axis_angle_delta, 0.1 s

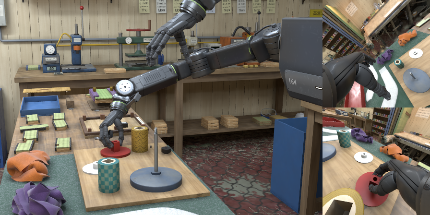R 590 -351 45, -14 45 -88, 95 30 1, 23, tips 13 23 104, 20 59 105, 5 59 105, -8 34 55, -18 33 50. L 522 -15 351, 0 0 -100, -100 0 0, 81, tips 13 10 103, 18 -89 104, 3 -90 105, -11 -90 102, -24 -88 86. Base. Camera 852 909 459, -31 -92 -22, -95 32 0

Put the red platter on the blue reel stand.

right position: 0.1 0.0 -0.1; rotation: -0.99 -0.11 0.04 0.1; gripper: 1.9; thumb: -0.1 0.0 0.1; index: 0.0 -0.4 0.0; middle: 0.0 -0.3 0.0; ring: 0.0 0.0 0.1; little: 0.0 0.0 0.0
left position: 0.0 0.0 0.0
base: 0.0 0.0 0.0
